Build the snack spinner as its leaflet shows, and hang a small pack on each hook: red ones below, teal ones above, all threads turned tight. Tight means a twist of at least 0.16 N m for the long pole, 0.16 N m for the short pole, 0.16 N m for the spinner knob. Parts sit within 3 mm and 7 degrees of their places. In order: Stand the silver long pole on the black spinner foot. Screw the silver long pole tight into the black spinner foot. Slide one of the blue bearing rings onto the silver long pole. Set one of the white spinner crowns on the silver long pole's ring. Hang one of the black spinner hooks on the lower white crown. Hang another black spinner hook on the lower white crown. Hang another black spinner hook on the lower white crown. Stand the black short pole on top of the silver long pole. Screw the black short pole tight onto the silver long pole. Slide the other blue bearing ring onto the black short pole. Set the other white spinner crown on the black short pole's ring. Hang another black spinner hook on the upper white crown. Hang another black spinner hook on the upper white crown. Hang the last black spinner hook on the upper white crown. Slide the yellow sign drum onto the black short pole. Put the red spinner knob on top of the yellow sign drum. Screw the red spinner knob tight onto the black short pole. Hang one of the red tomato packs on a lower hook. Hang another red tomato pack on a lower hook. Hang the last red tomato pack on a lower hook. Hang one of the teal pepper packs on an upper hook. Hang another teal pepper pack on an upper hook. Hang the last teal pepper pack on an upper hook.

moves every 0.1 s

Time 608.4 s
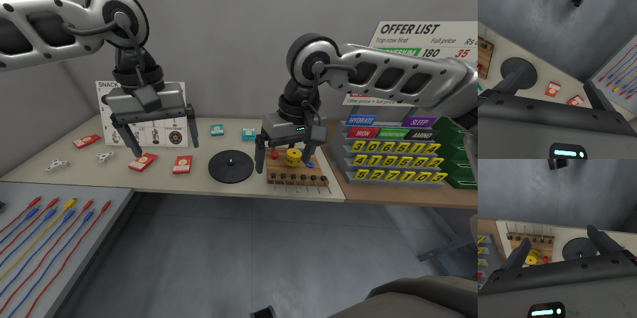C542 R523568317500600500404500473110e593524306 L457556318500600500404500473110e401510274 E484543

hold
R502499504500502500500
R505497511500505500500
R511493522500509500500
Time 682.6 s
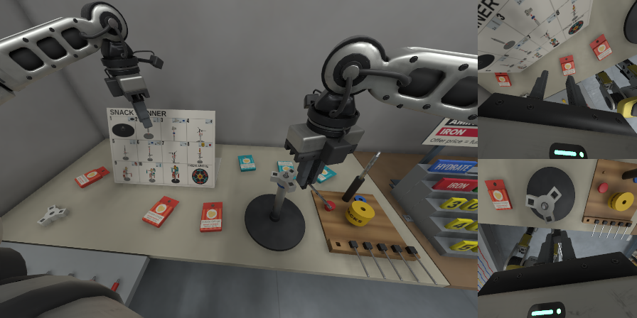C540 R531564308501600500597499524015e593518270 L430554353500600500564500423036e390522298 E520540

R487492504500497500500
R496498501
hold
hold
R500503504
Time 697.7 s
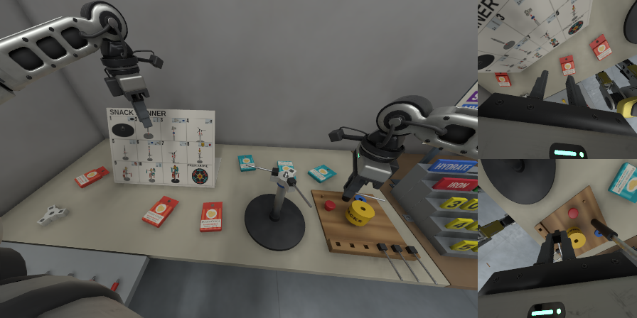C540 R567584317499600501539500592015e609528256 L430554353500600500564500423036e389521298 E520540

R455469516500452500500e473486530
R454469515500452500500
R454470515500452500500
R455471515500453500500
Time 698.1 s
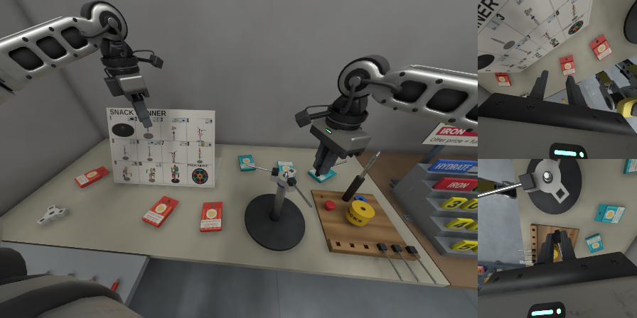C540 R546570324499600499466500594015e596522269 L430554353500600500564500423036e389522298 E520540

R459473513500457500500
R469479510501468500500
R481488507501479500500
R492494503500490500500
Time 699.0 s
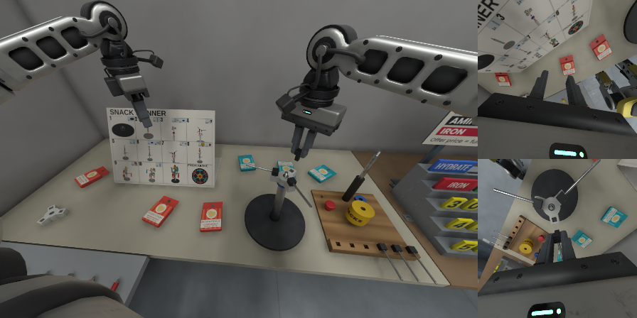C540 R534562328500600500429500570015e583518276 L430554353500600500564500423036e389522298 E520540

R499502498
R496504495
R493507492500501500500
R492509490500502500500
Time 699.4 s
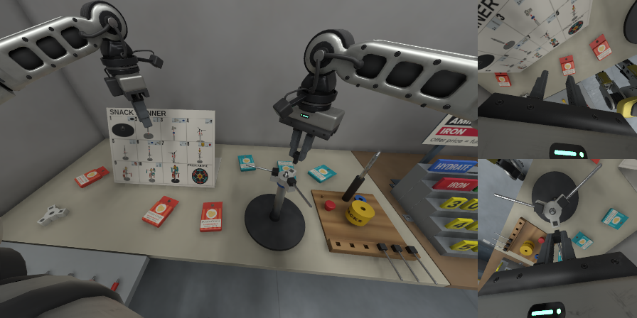C540 R533564326500600500429500571015e583519276 L430554353500600500564500423036e389522298 E520540

R495509493
R498508497
R499508499
R500509499
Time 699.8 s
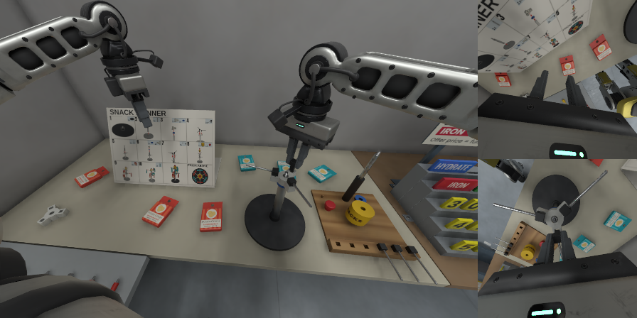C540 R531568324500600500430500572015e584520276 L430554353500600500564500423036e389522298 E520540

R500510500
R500509500
R500507500
R500505500
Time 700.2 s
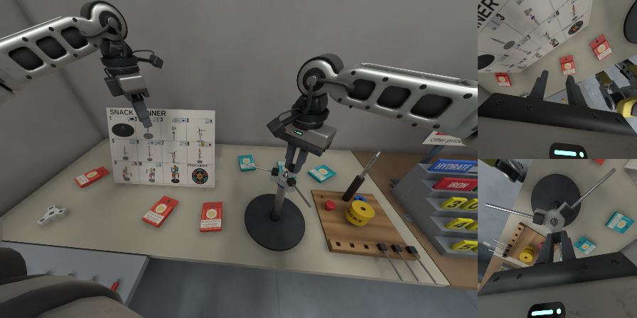C540 R531572324500600500430500572015e585522276 L430554353500600500564500423036e389522298 E520540

hold
hold
hold
R500500500500500500514
hold
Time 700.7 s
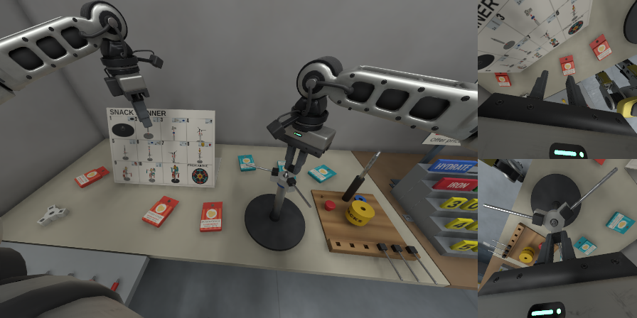C540 R531573324500600500430500572015e585523276 L430554353500600500564500423036e389522298 E520540

hold
hold
hold
hold
R500494500
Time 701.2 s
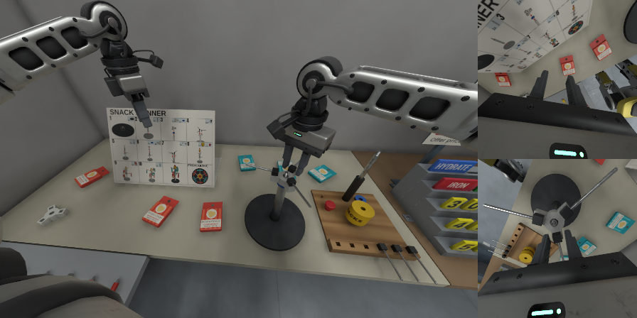C540 R531572324500600500430500572029e585523276 L430554353500600500564500423036e389522298 E520540

R501487501
R509482502
R520482504
R538487509
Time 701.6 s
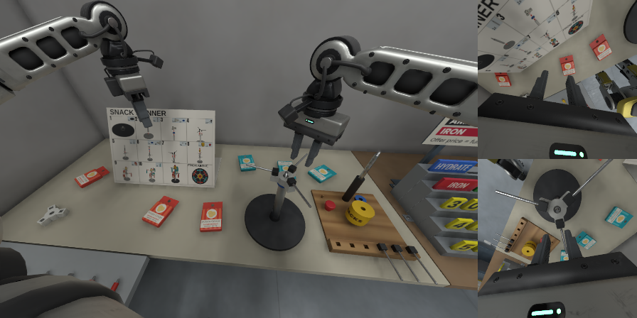C540 R538565326500600500430500571029e586520275 L430554353500600500564500423036e390522298 E520540

R554494513500500500503
R562498514
R563500514
R562499514
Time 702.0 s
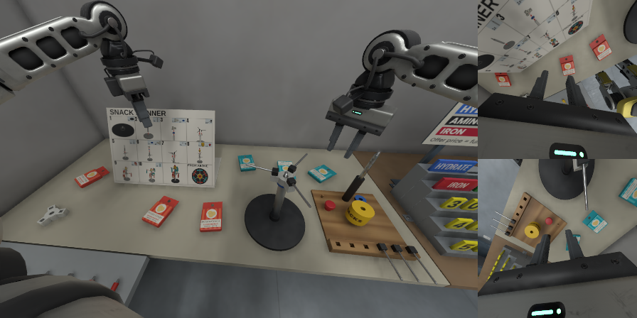C540 R565564332499600500430500572032e595520269 L430554353500600500564500423036e389522298 E520540

R562499514
R561499514
R557499513
R542499510501500499500
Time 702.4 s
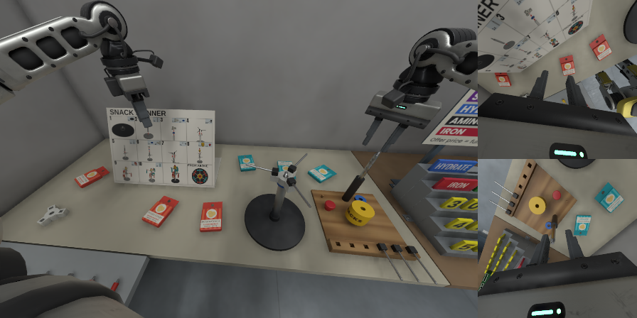C540 R591563338499600499430500572032e598521267 L430554353500600500564500423036e389522298 E520540

R526500506
R512500503
hold
hold
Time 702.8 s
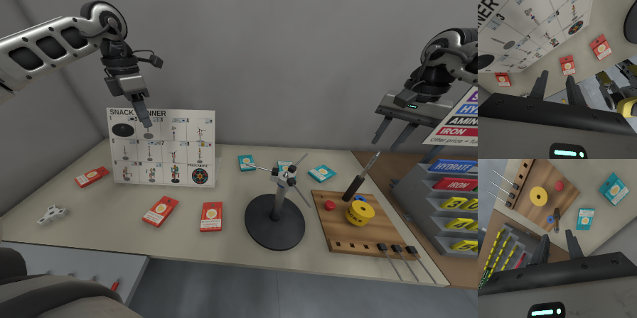C540 R595563339500600500430500572032e597521267 L430554353500600500564500423036e389522298 E520540

hold
hold
hold
R500504500
R500510500
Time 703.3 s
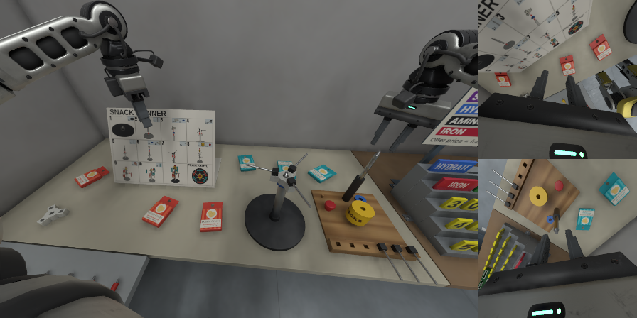C540 R595565339500600500430500572032e597521267 L430554353500600500564500423036e389522298 E520540

R501518500
R501524500
R501528500
R500530500
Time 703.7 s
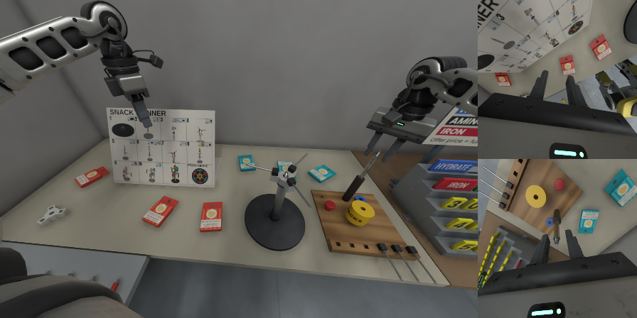C540 R596576339500600500430500572032e599526267 L430554353500600500564500423036e389522298 E520540

R500530499
R500527499
R500519500
R500511500
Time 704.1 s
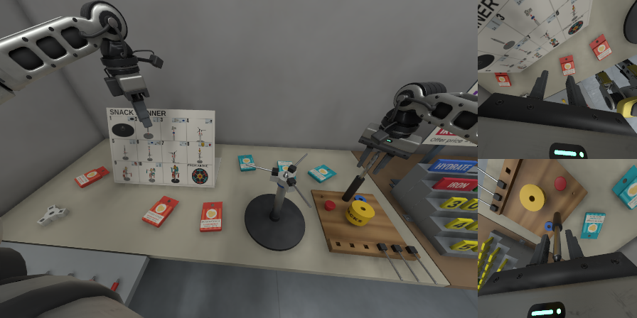C540 R596586339500600500430500572032e600531266 L430554353500600500564500423036e389522298 E520540

hold
hold
R501500500499500500468
hold
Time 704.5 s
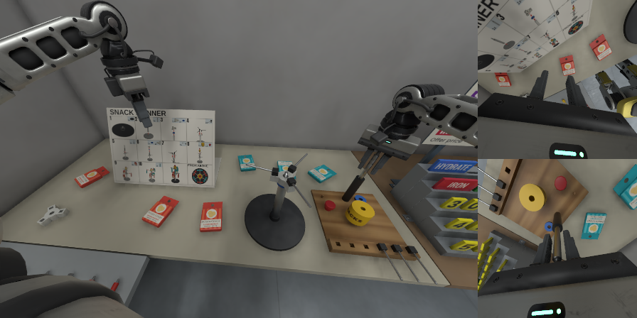C540 R596587339500600500430500572012e599532267 L430554353500600500564500423036e389522298 E520540

hold
hold
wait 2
R500494500
R499485500
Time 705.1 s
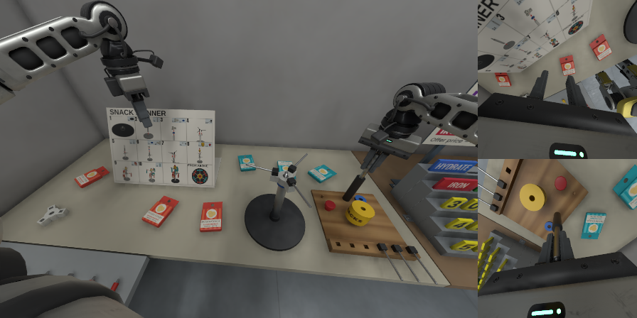C540 R596585338500600499430500572012e599531267 L430554353500600500564500423036e389522298 E520540

R498472499
R496462498501499500500
R488458496501498500500
R479458493500496500500
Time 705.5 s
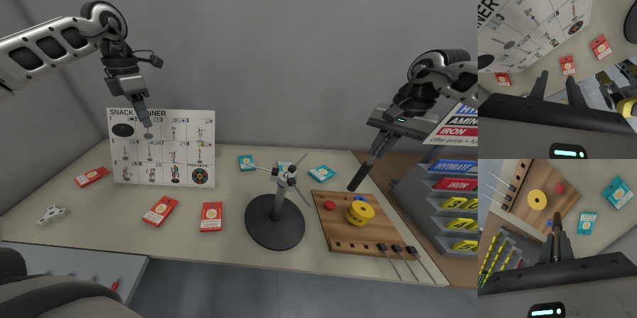C540 R592569337500600500429500570012e599525266 L430554353500600500564500423036e389522298 E520540

R468460489500493500500e499478497
R460462486500492500500
R456463484500491500500
R453463485500490501500
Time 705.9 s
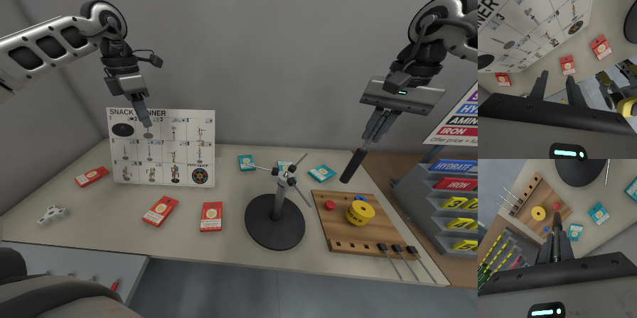C540 R574552331500600500420500560012e598515265 L430554353500600500564500423036e389522298 E520540

R452464487499489501500e486475502
R451466488499487500500e480467503
R450466490500485500500e476468504
R449467491500484500500e471469504
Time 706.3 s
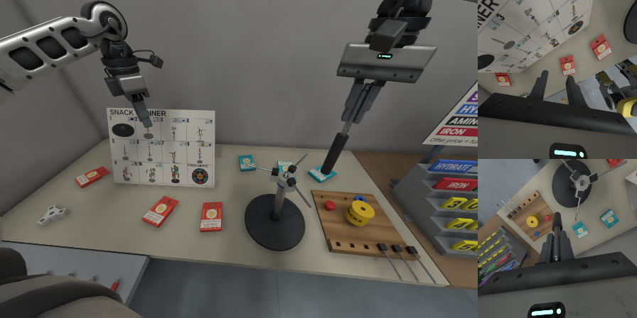C540 R552537326500600500409500542012e590503267 L430554353500600500564500423036e389522298 E520540

R449468493500483500500e467473505
R449471494500481500500e465478505
R452481498501477500500e465484507
R458493503501475500500e468493509
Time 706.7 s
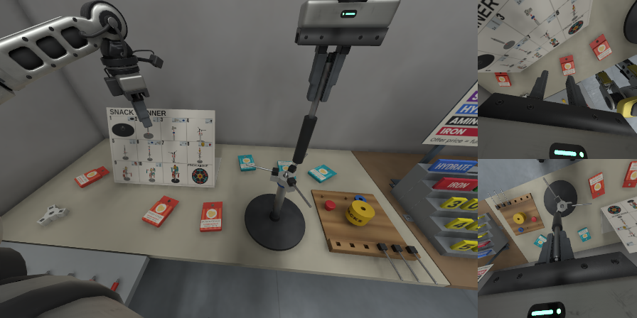C540 R530526324501600500401501511012e575493269 L430554353500600500564500423036e390522298 E520540

R475499503500484501500e481499507
R492500501
hold
R501499500500500500500
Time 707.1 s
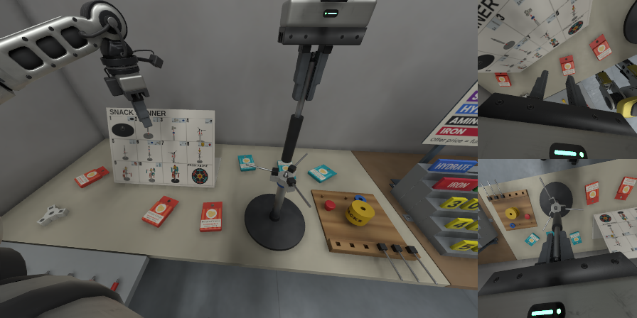C540 R526527325500600500400500501012e570493271 L430554353500600500564500423036e389522298 E520540

hold
R500500500
R501500499
R501502497
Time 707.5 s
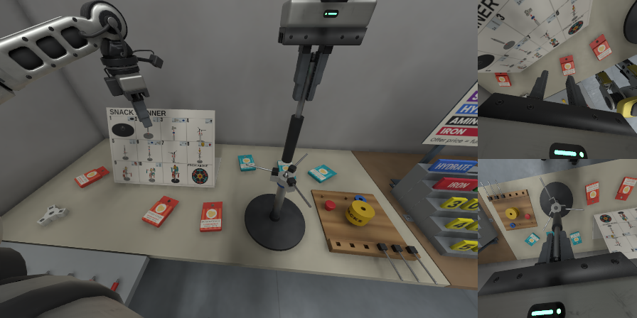C540 R526527324500600500400500501012e570493271 L430554353500600500564500423036e389522298 E520540

R500504494
R500507490
R501509488
R501509491
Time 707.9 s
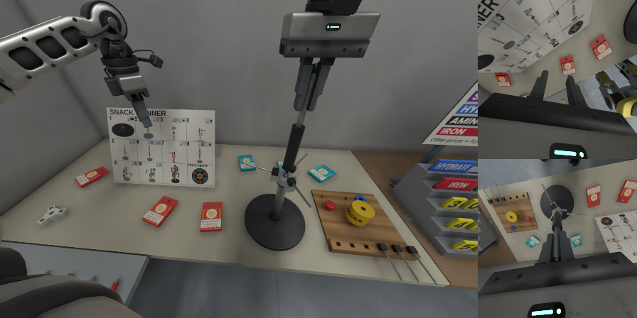C540 R526530320500600500400500501012e574493270 L430554353500600500564500423036e389522298 E520540

R500508496
R500508500
R500507500
R500505500
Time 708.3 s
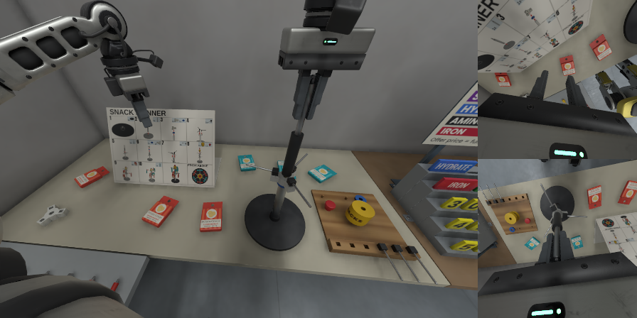C540 R526534320500600500400500501012e576495270 L430554353500600500564500423036e389522298 E520540

R500502500
hold
hold
R501500500500524500500
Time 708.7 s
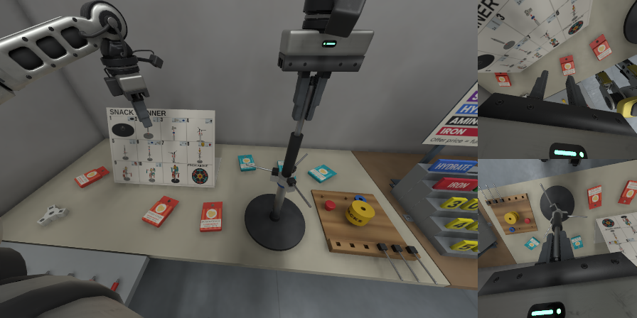C540 R526534320500600500400500506012e576495270 L430554353500600500564500423036e389522298 E520540

R501500500500547500500e498490495
R501500499500555500500
R501500499500555499500
R501500499500555500500
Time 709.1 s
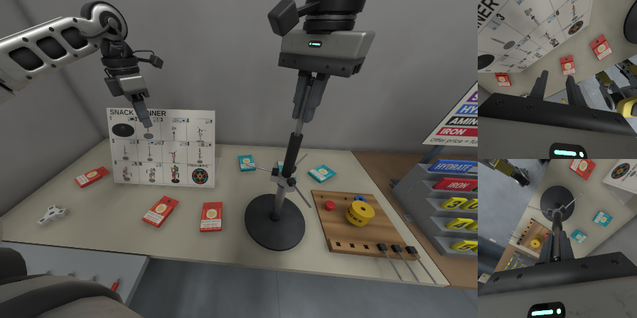C540 R527534320500600500438500578012e575491268 L430554353500600500564500423036e389522298 E520540

R500500499500556500500e495488492
R500500499500556499500
R500500499500555499500
R500500499500555500500e493487493
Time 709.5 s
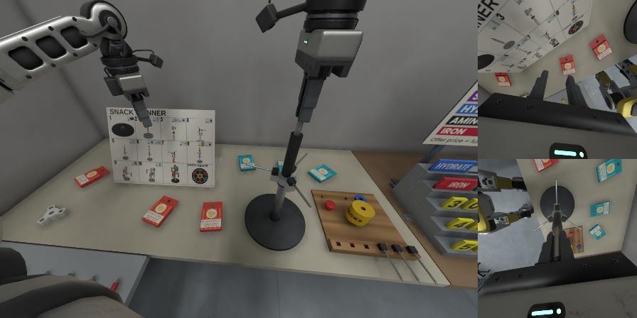C540 R527534319500600500518500598012e573486265 L430554353500600500564500423036e389522298 E520540

R500500499500556500500
R500500499500556499500
R500500500500555500500
R500500500500555500500e488488492
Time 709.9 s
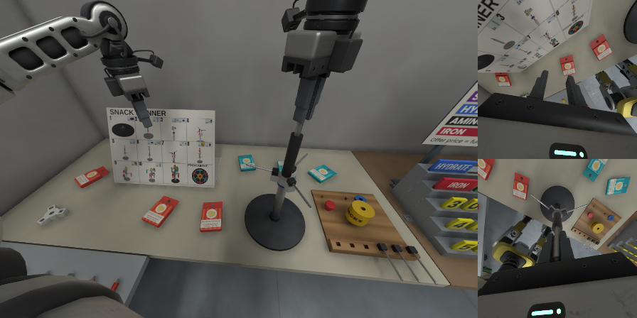C540 R526534319500600500586500551012e570481262 L430554353500600500564500423036e389522298 E520540

R499500500500556499500
R499500500500556500500
R500500500500555500500e486489492
R499500500500555500500
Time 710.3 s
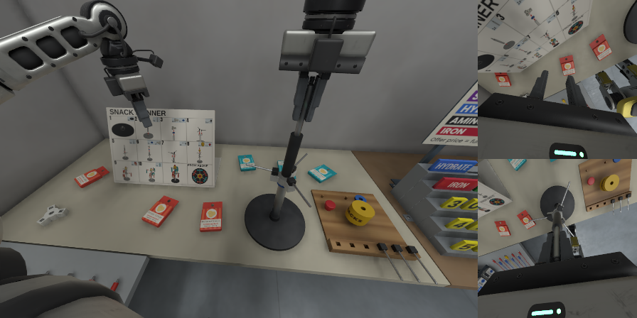C540 R526534319500600500595500468012e564476258 L430554353500600500564500423036e389522298 E520540

R499500500500555500500e491494496
R500500501500555500500e497499500
R500500501500556500500e500501502
R500500501500556500500e499500500
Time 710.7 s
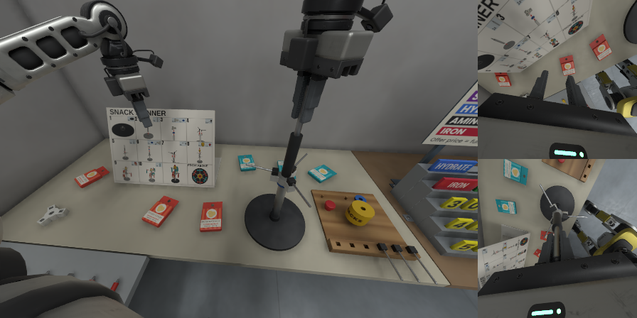C540 R526534320500600500538500408012e562475257 L430554353500600500564500423036e389522298 E520540

R500500500500555500500e499500500
R500500500500556500500e501501501
R500500501500552500500
R500500501500532500500
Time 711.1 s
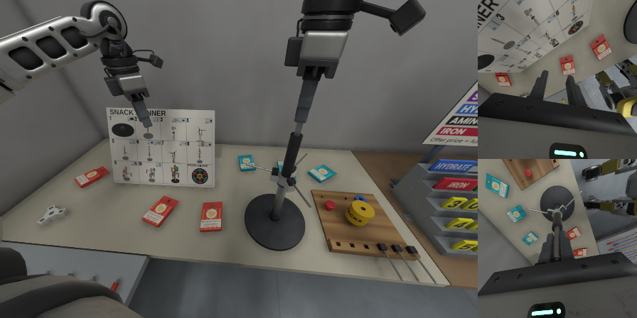C540 R526534320500600500462500407012e560474257 L430554353500600500564500423036e389522298 E520540

R500500500
hold
R501500500500500500500
R500501500500500500511
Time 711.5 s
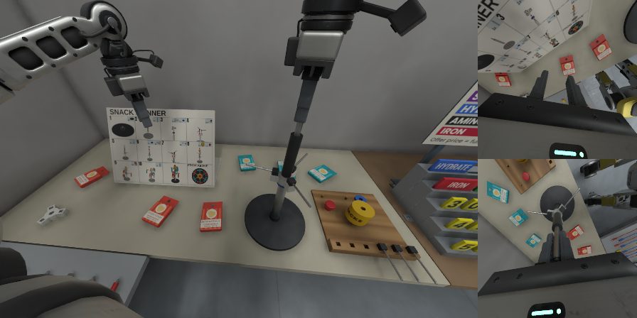C540 R526534320500600500459500409012e560474256 L430554353500600500564500423036e389522298 E520540

hold
hold
R500500500
R500500500500496500500
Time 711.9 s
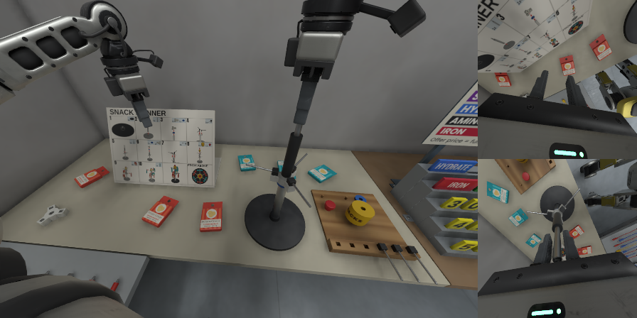C540 R526535320500600500459500409023e560474257 L430554353500600500564500423036e389522298 E520540

R500500500500476500500
R500500500500454500500
R500500500500444500500
R500500500500443500500
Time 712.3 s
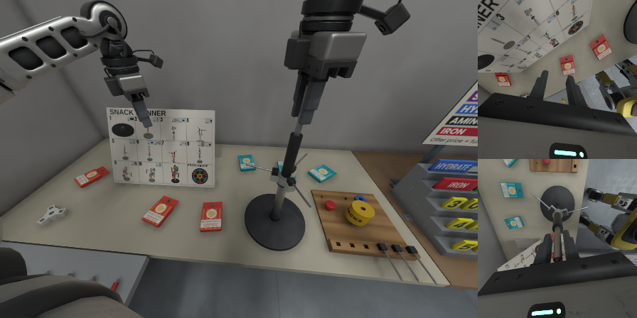C540 R526535320500600500527500404023e565477259 L430554353500600500564500423036e389522298 E520540

R500500500500443500500
R501500500500443500500
R500500500500443500500
R500500500500443500500e508509506
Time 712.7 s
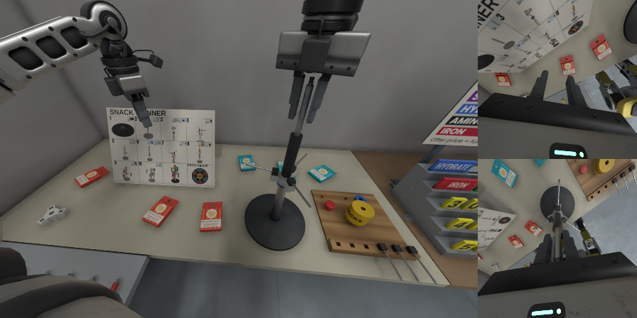C540 R526535320500600500591500459023e570483263 L430554353500600500564500423036e389522298 E520540

R500500500500443500500
R500500500500442500500
R501501500500442500500
R500501500500443500500
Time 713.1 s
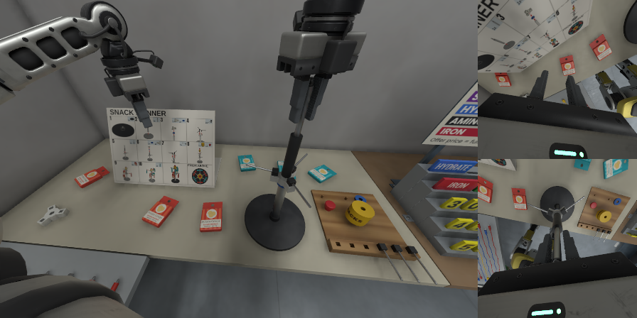C540 R526535320500600500589500545023e574488266 L430554353500600500564500423036e389522298 E520540

R500500499500443500500e504509505
R500500500500443500500
R500500500500443500500
R500500500500443500500
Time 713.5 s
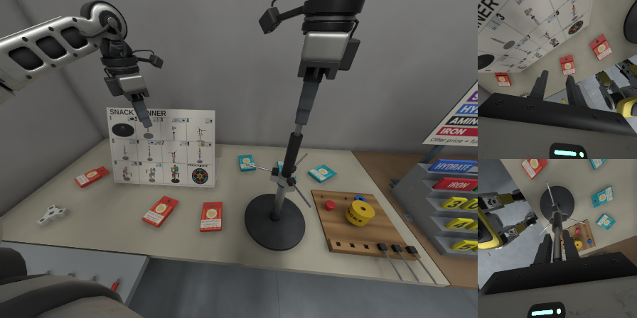C540 R526535320500600500522500598023e576492269 L430554353500600500564500423036e389522298 E520540

R500500500500443500500
R500500500500443500500e502508504
R500500500500443500500
R501500500500443500500
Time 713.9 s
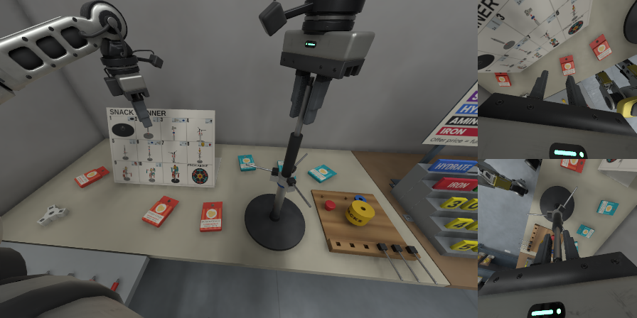C540 R526534320500600500439500579023e577497271 L430554353500600500564500423036e389522298 E520540

R500501500500442500500e501507504
R500500500500446500500e499499500
R500500500500467499500
hold
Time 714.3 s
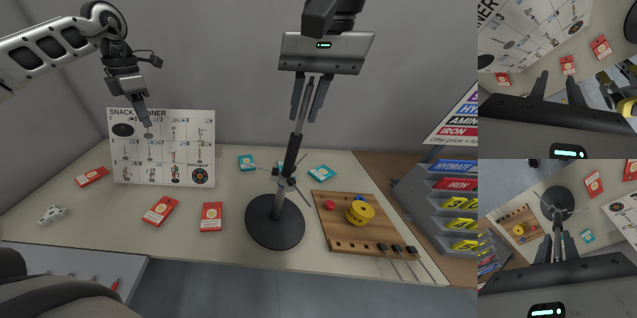C540 R526535320500600500404500528023e577498271 L430554353500600500564500423036e390522298 E520540

R500500500500499500500
R500500500
R500500500500500500477
hold
hold
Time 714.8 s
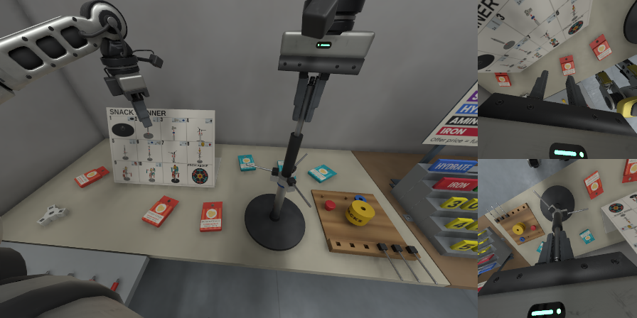C540 R526534320500600500404500528012e577498271 L430554353500600500564500423036e390522298 E520540

hold
R500500500500504500500
R500500500500524500500
R500500499500545500500e499491495
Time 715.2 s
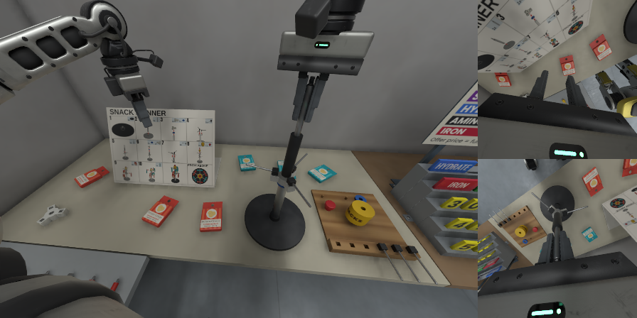C540 R526534320500600500410500543012e577497271 L430554353500600500564500423036e389522298 E520540

R500500499500554500500
R500500500500556500500
R500500500499556500500e497489494
R500500499500556500500
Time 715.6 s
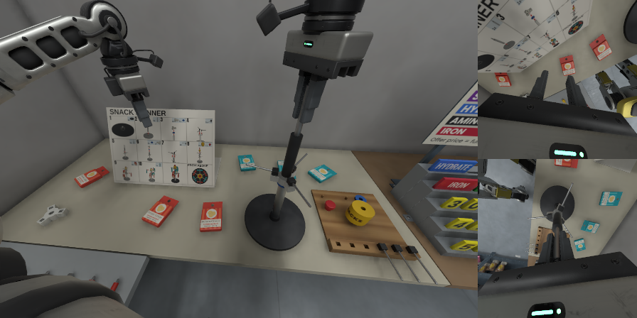C540 R526535320500600500472500596012e576493269 L430554353500600500564500423036e389522298 E520540

R499500499500556500500
R500500500499556501500
R499500500500556501500e495489493
R499500499500556500500
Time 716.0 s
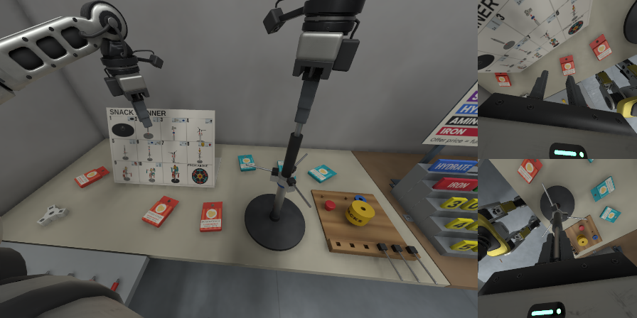C540 R526535320500600500555500583012e574488266 L430554353500600500564500423036e389522298 E520540

R499500500500556501500
R500500500500556501500
R499500500500556501500e492487492
R499500500500556501500
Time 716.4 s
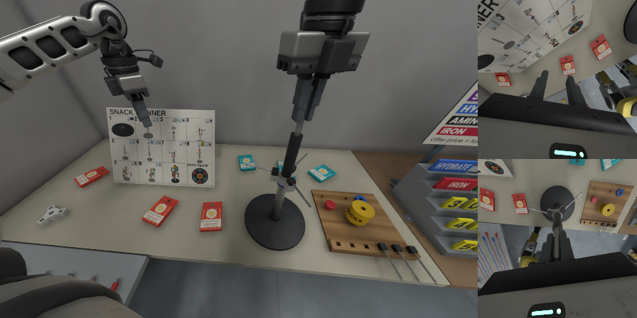C540 R526535319500600500599500512012e571483263 L430554353500600500564500423036e389521298 E520540

R499500500500556501500
R499500500500556501500
R499500500500556501500
R499500501500556501500e487488491
